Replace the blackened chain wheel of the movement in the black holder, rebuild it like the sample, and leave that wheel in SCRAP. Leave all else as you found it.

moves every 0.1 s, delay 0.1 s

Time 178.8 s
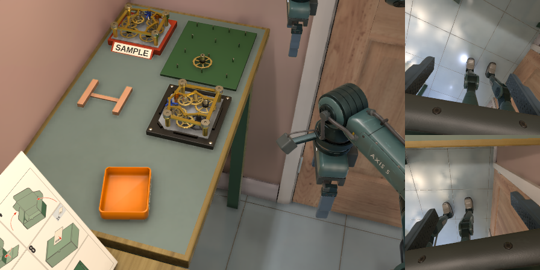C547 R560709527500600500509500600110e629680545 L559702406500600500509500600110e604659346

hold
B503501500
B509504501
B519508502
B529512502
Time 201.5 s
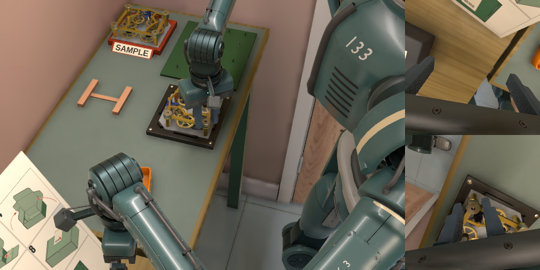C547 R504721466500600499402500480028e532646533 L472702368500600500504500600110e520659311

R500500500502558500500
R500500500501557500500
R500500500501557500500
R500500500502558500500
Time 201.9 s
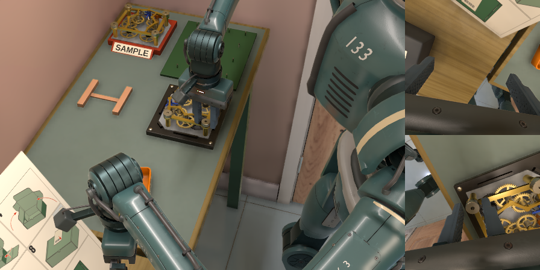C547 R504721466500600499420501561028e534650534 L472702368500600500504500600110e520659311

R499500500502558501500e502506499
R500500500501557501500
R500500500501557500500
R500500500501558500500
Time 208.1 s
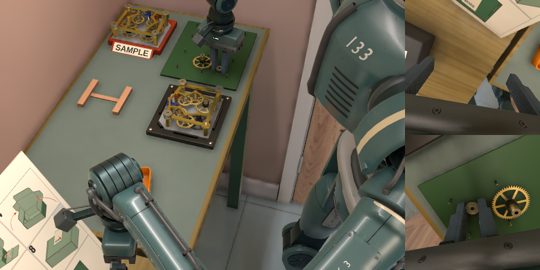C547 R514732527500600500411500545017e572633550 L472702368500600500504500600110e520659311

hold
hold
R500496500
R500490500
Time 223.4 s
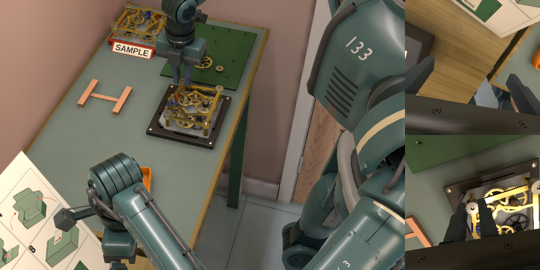C547 R490721501500600500594500466017e548640543 L472702368500600500504500600110e520659311

hold
R500500500500486500500
R500500500500463500500
R500500500499446500500
R500500500498441500500
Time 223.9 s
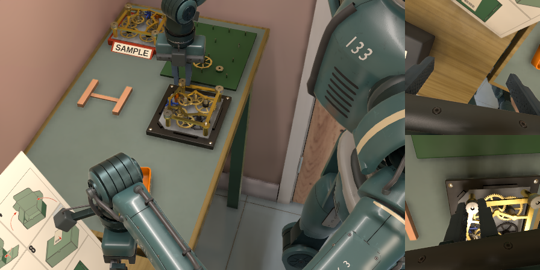C547 R490721501500600501599500512017e547640543 L472702368500600500504500600110e520659311

R500500500498440500500e499497500
R501500500498440500500
R501500500498440501500
R501500500498440501500e499496500
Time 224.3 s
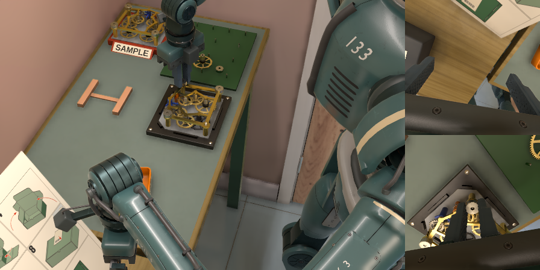C547 R490721501500600500554500584017e547639543 L472702368500600500504500600110e520659311

R501500500498439500500
R501500500499439500500
R501500500498440500500
R501500500498440500500
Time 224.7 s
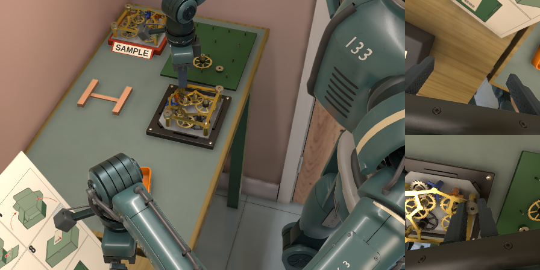C547 R490721501500600500478500598017e547638543 L472703368500600500504500600110e520659311

R501500500498440500500e499496500
R501500500498440500500
R501500500498440500500
R501500500498439500500
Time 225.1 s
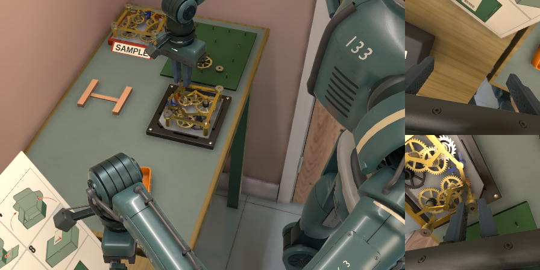C547 R490721501500600500406500534017e547637543 L472702368500600500504500600110e520659311

R501500500498439500500e497496499
R501500500499440500500
R501500500499440500500
R501500500498440500500
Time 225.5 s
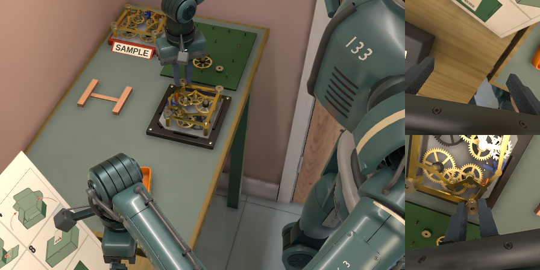C547 R490721501500600500415500448017e546636543 L472703368500600500504500600110e520659311

R501500500498440500500
R501500500498439500500e499496500
R501500500499453500500
R501500500499477500500
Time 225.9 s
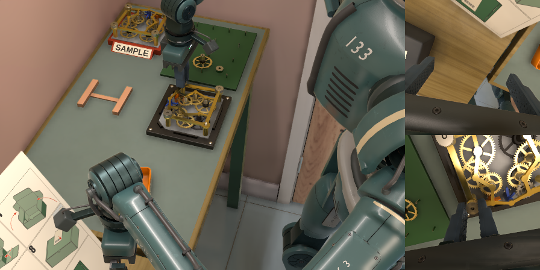C547 R490720501500600501480501402017e545635543 L472702368500600500504500600110e520658311

hold
hold
R501500500500500500511
hold
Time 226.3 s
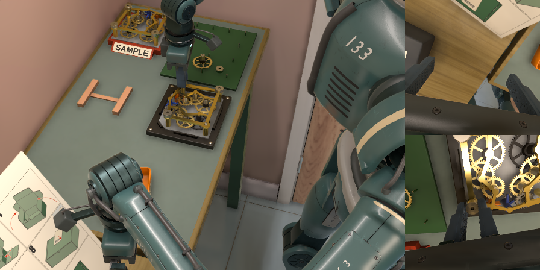C547 R490721501501600501486501401022e545635543 L472702368500600500504500600110e520659311

hold
hold
R499500500499504500500
R499500500500524500500
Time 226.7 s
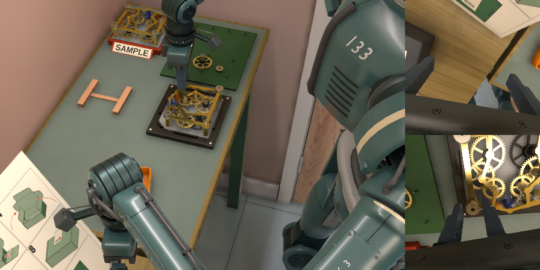C547 R490721501500600500484500401028e545635543 L472702368500600500504500600110e520659311

R500500500501545500500
R500500500502556500500
R500500500501557500500e500500500
R500500499501557499500
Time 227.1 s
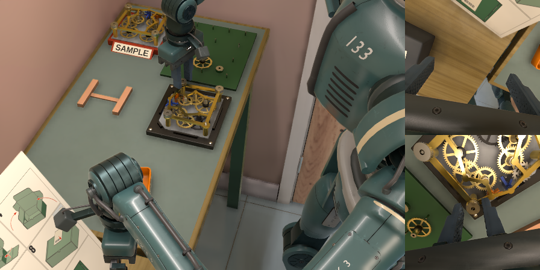C547 R490721501500600500421500439028e546636543 L472703368500600500504500600110e520659311

R500500500501558499500
R500500500502558499500
R500500500502558500500
R499500500502558500500
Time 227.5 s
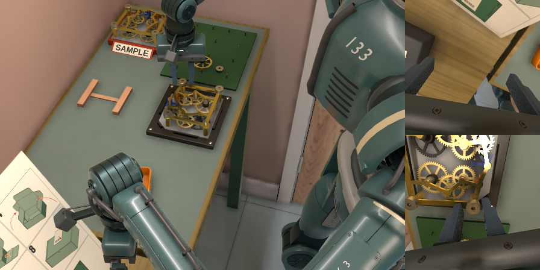C547 R490721501500600500402500520028e546637543 L472702368500600500504500600110e520659311

R500500500501558500500e500499500
R500500500501557500500
R500500500501557500500
R500500500501558499500
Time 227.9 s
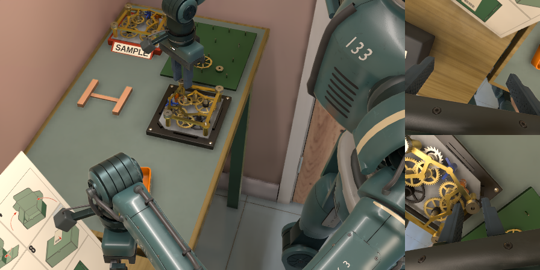C547 R490721501499600500442500581028e547637543 L472702368500600500504500600110e520659311

R500500500501558499500
R500500500501558500500
R500500500502558500500e500500500
R500500501502558499500
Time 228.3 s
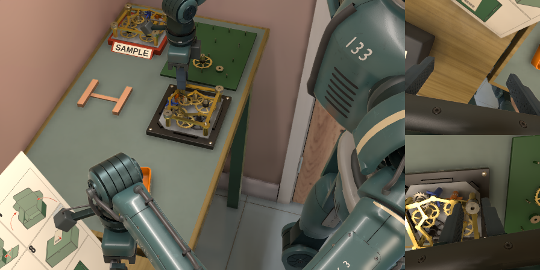C547 R490721501499600500524500597028e547639544 L472702368500600500504500600110e520659311

R500500500501557499500
R500500500501557500500
R500500500501558500500
R500500500501558500500e500499500
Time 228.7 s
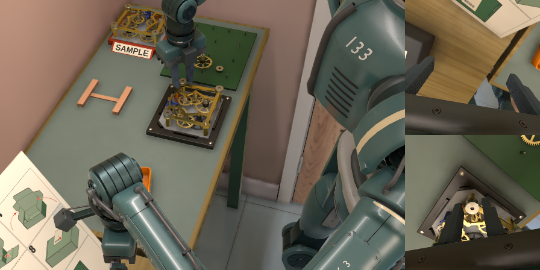C547 R490721501500600500589500546028e547639543 L472702368500600500504500600110e520659311

R500500500502554500471
R500500500501534500500
hold
R500500500500502500500
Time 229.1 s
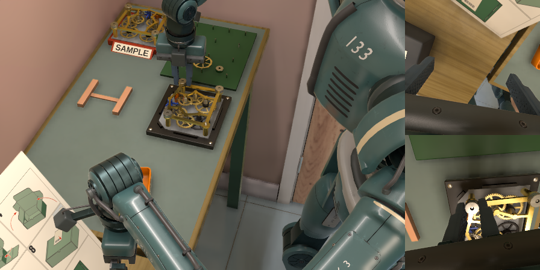C547 R490721501500600500599500486018e548640543 L472702368500600500504500600110e520659311

hold
hold
R500500500500496500500
R500500500499475500500
R500500500499452500500
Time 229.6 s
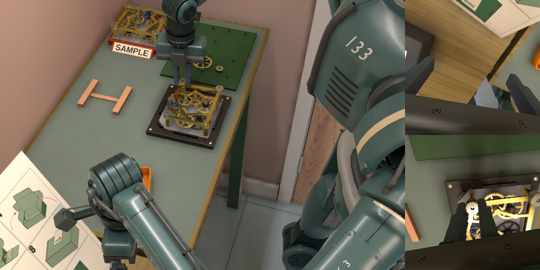C547 R490721501500600500599501487017e548640543 L472702368500600500504500600110e520659311

R500500500499442500500
R500500500498440500500e498495500
R500500500498440500500
R500500500498440500500
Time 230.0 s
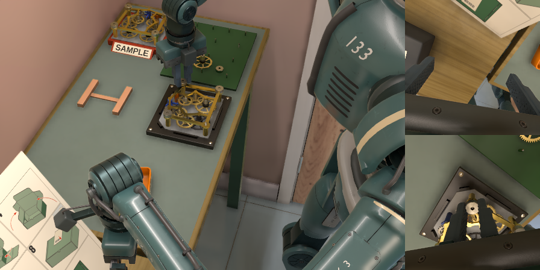C547 R490721501500600500572500569017e547638543 L472703368500600500504500600110e520659311

R500500500498440500500
R500500500498440501500
R500500500498440501500e499496500
R500500500498440500500
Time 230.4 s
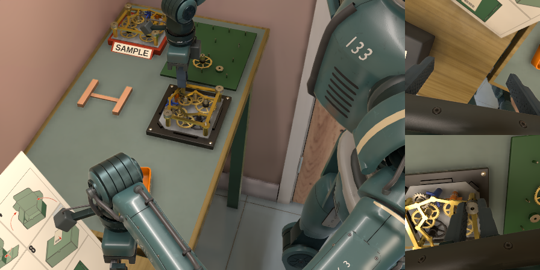C547 R490721501499600500491500600017e547638543 L472702368500600500504500600110e520659311

R500500500498439500500
R501500500498439500500
R501500500498440500500
R501500500498440500500e499497500
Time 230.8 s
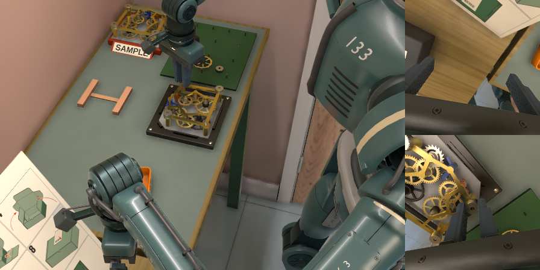C547 R490721501500600500417500556017e547638543 L472702368500600500504500600110e520659311

R501500500498440500500
R501500500498440500500
R501500500498440500500e497495499
R501500500499439500500
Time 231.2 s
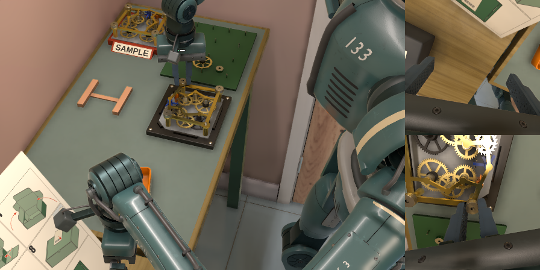C547 R490721501500600500404500470017e546636543 L472702368500600500504500600110e520659311

R501500500499439500500
R501500500498439500500
R501500500498440500500
R501500500498444500500
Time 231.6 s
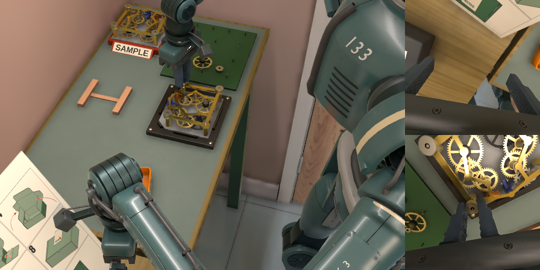C547 R490720501500600500464500407017e546636543 L472702368500600500504500600110e520659311

R501498500499465500500
R501496500500487500500
R501496500
hold
